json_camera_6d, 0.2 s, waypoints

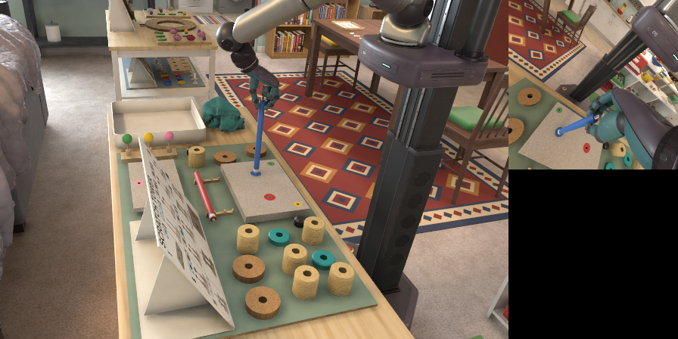R 23 -196 1287, -8 85 52, 94 -10 32, 10, tips 15 35 124, 24 59 126, 6 59 125, -10 43 56, -22 42 51. Base. Camera 773, 8 -86 -51
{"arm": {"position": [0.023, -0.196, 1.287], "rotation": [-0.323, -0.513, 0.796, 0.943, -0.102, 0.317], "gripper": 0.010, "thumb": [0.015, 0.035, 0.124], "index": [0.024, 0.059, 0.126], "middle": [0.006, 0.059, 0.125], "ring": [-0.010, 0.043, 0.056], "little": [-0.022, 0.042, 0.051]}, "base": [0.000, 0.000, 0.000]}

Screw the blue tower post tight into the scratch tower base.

{"arm": {"position": [0.021, -0.196, 1.289], "rotation": [-0.112, -0.519, 0.848, 0.991, 0.006, 0.135], "gripper": 0.000, "thumb": [0.016, 0.044, 0.121], "index": [0.023, 0.053, 0.124], "middle": [0.006, 0.056, 0.124], "ring": [-0.010, 0.043, 0.056], "little": [-0.022, 0.042, 0.051]}, "base": [0.000, 0.000, 0.000]}
